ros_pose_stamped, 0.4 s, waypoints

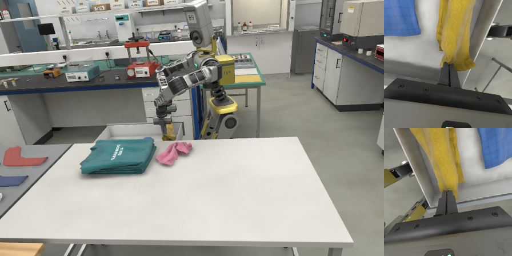R 330 -15 803, 0 0 -100, 96 -27 0, 1. L 384 175 804, 0 0 -100, -96 27 0, 2. Base. Camera 433 1786 1571, -13 -90 -42, -98 18 -8
right_pose: {position: {x: 0.3298, y: -0.0153, z: 0.8034}, orientation: {x: -0.797, y: -0.604, z: 0.001, w: 0.000}}
right_gripper: {position: 0.0013}
left_pose: {position: {x: 0.3838, y: 0.1751, z: 0.8035}, orientation: {x: -0.602, y: 0.798, z: -0.001, w: 0.000}}
left_gripper: {position: 0.0018}
base: {forward: 0.0000, left: 0.0000, turn_left: 0.000}

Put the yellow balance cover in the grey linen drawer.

right_pose: {position: {x: 0.3102, y: -0.0096, z: 0.7882}, orientation: {x: -0.797, y: -0.604, z: 0.001, w: 0.000}}
right_gripper: {position: 0.0012}
left_pose: {position: {x: 0.3637, y: 0.1802, z: 0.7882}, orientation: {x: -0.603, y: 0.798, z: 0.000, w: -0.001}}
left_gripper: {position: 0.0007}
base: {forward: -0.0001, left: 0.0000, turn_left: 0.000}
